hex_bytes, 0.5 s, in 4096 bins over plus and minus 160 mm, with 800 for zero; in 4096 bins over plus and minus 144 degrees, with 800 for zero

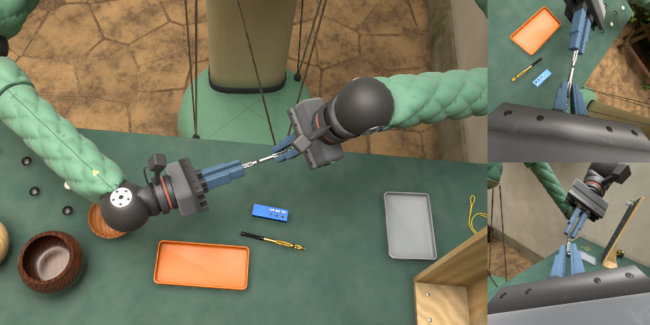R 6 861 393, 93 -1 36, 31 -50 -81, 8. L 88 850 422, -54 84 2, -36 -26 90, 8. Camera 1840, 2 90 43, 100 -2 0

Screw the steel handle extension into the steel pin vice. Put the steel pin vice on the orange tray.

8048008057FE801B50F01804801803800800800FFF
